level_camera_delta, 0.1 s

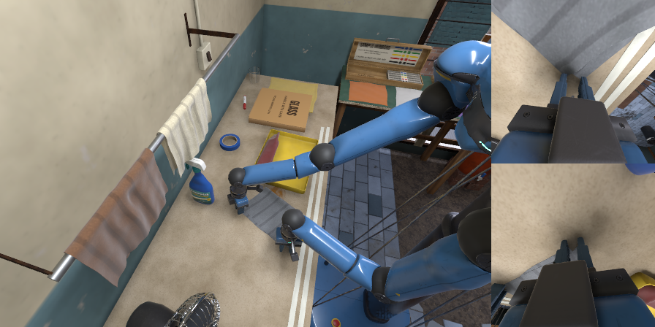R -36 992 610, 0 100 0, -36 0 93, 19. L 150 992 430, 0 100 1, 99 0 -12, 25. Base. Camera 1845, -1 75 66, 100 1 0

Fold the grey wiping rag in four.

R501504500500500500499 L500503500499500499499 B500500500
